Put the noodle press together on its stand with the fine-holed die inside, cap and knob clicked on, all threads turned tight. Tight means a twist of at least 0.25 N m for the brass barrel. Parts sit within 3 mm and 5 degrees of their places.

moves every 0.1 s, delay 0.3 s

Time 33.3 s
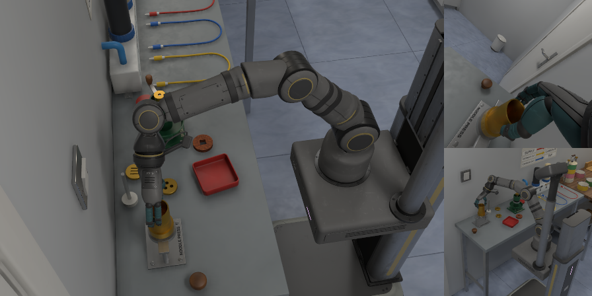C552 R463743395500600500494500400047t513508605i518568606m503567605e535692445

R500499500500506500500t501529493i500480496m501489498
R499499499500523500500t500520496i500486498m501492499
R499500499500541500500t500514497i500490498m500494499
R499500500500557500500t500511498i499493499m500496499
R499500501500564500500t500509499i499496499
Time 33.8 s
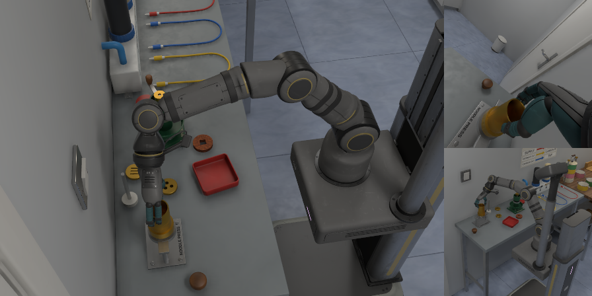C552 R463743396500600500495500400042t514512605i518566605m503566605e535692445

R499500501500566500500t501507500i499497500m500498500
R499500501500566500500t501506500i499497500
R499500501500565500500t502509500i499495500m500496500
R498500501500564501500t502513499i499492499m500495499
R498500502501566501500i499491499m500494499
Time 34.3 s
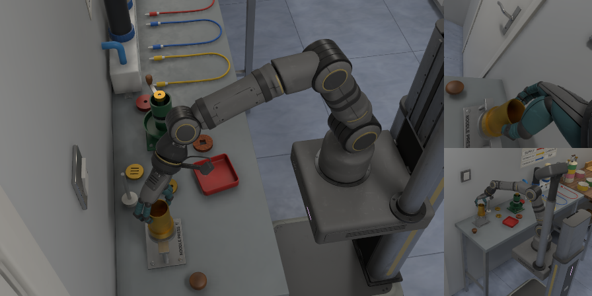C552 R463743395501600501423501437044t512510604i518566605m503566605e551682443

R498500502501568501500e499517455
R498499502502571501500
R499499502502570501500t501510499i500494499m501496499
R500500502502561501500t500504500i500498500m500499500
R500500502501547501500t500501500i500501500m500501500
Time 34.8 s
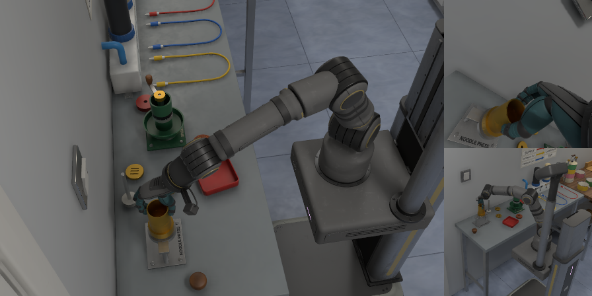C552 R462743396501600499403502525043t513510605i518566605m503566605e557683430

R500500501501515500500t501500500i500502500m500502500
R500500501501481500500t501499500i500503500m500503500
R500500501500453499500t501499500i500503500m500503500
R501499500500438500500t500497500i500505500m500505500
R501500500500432500500
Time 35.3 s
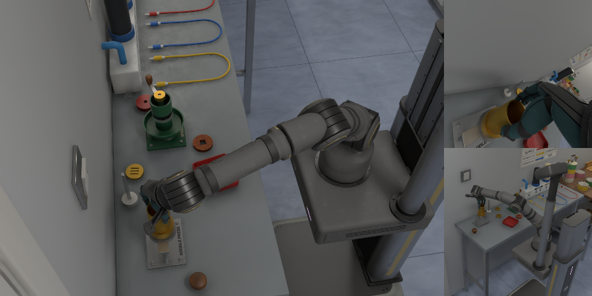C552 R462743396500600500438500579046t512508605i518567605m503567605e549696415

R501500499500430500500
R501499500500431500500t499500500
R500498501499433500500t500501500
R500498501499435501500
R499498501499436501500
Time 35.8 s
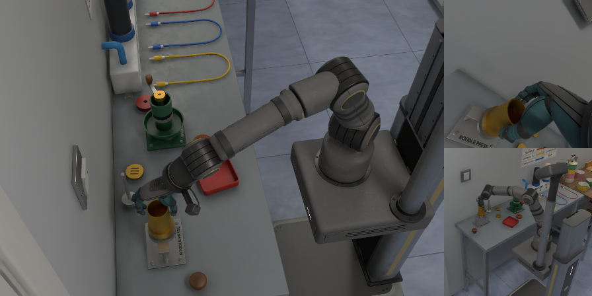C552 R462744395501600500400501502054t513505605i518572605m503572605e557683430

R499498500498435501500
R499498500498432500500
R500498500498436500500t500504500i500495500m500495500
R500498501498446500500
R500499501498472500500t500504500i500495500m500495500
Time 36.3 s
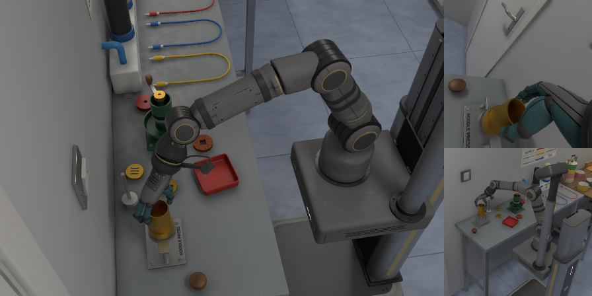C552 R463744395500600502439502421054t513506605i518572605m503572605e551683442

R499499501499506499500t500500499i500499500m501500500
R499500500499537499500t500512499i499493499m500497499
R500499500500557500500t502529494i499482497m500492498
R500499501500565500500t504540488i499475494m500487497
R499499501500566501500t504534491i499479495m501491498
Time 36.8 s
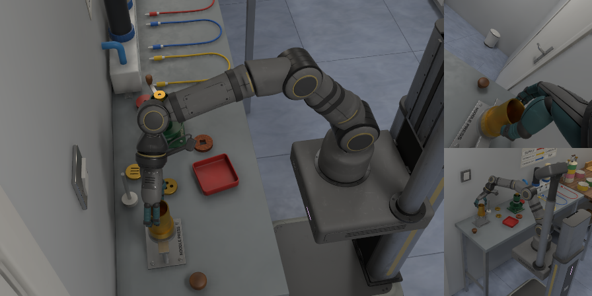C552 R462743395500600500485500401046t513508605i518568605m503567605e538690445

R499500501499565501500t504529493i499480496m501490498
R499500500499564501500t504520496i499485497m501492499
R499499500499565501500t504514498i499489498m500495499
R498499501500567501500t503510499i499492499m500496500
R498499501501570501500t503507500i499494500m500497500e497519453
